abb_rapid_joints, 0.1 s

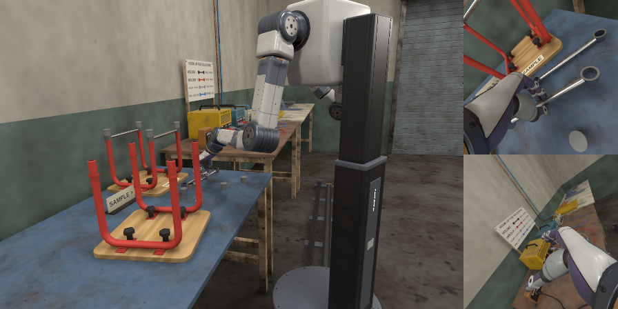R joints 14 23 -10 135 -10 -69 106, 570 -232 1260, 85 46 -25, 49 -86 11, 96, tips 15 -12 123, 21 106 124, 4 106 125, -13 107 122, -28 104 102. L joints -3 15 -14 92 -13 -59 49, 483 265 781, 0 0 -100, -90 -44 0, 10, tips 15 -34 124, 23 -59 126, 7 -59 125, -10 -41 57, -22 -41 51. Torso joints 851. Base. Camera -559 958 1201, 74 -62 -25, -65 -76 -4
T_ROB_R: MoveAbsJ [13.8,23.2,-9.8,135.4,-9.5,-69.0,106.3], vmax, fine, tool0;
T_ROB_R: g_MoveTo 96.0;
T_ROB_R: Set_thumb [14.9,-12.0,123.1];
T_ROB_R: Set_index [21.1,105.7,124.2];
T_ROB_R: Set_middle [3.9,106.3,125.3];
T_ROB_R: Set_ring [-12.5,106.7,121.6];
T_ROB_R: Set_little [-28.1,104.4,102.2];
T_ROB_L: MoveAbsJ [-2.7,14.9,-14.4,91.7,-13.1,-58.6,48.9], vmax, fine, tool0;
T_ROB_L: g_MoveTo 10.5;
T_ROB_L: Set_thumb [14.8,-33.5,124.5];
T_ROB_L: Set_index [23.4,-58.7,125.6];
T_ROB_L: Set_middle [6.6,-59.3,125.1];
T_ROB_L: Set_ring [-9.8,-40.9,56.6];
T_ROB_L: Set_little [-21.7,-41.1,51.4];
Set_torso [851.3];
Set_base [0.0,0.0,0.0];

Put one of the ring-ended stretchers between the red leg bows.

T_ROB_R: MoveAbsJ [13.7,23.2,-9.7,135.5,-9.5,-69.0,106.3], vmax, fine, tool0;
T_ROB_L: MoveAbsJ [-4.6,15.0,-12.9,96.8,-15.0,-61.4,50.0], vmax, fine, tool0;
T_ROB_L: g_MoveTo 0.0;
T_ROB_L: Set_thumb [17.1,-52.3,117.8];
T_ROB_L: Set_index [21.6,-48.1,121.6];
T_ROB_L: Set_middle [6.0,-51.4,121.3];
T_ROB_L: Set_ring [-9.9,-42.7,55.9];
T_ROB_L: Set_little [-21.3,-41.1,51.2];
